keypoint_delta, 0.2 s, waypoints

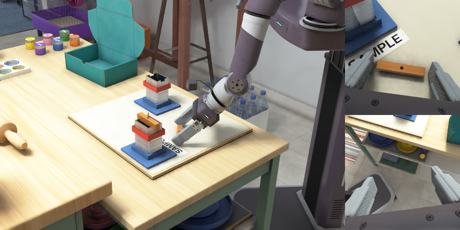R 199 457 1713, -34 73 -59, -92 -13 38, 94. L 29 682 1157, -70 71 5, 8 0 100, 94. Base. Camera 1532, 1 48 88, 100 -1 0

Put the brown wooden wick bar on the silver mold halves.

R500500500500500500500500500 L500500500 B500500500
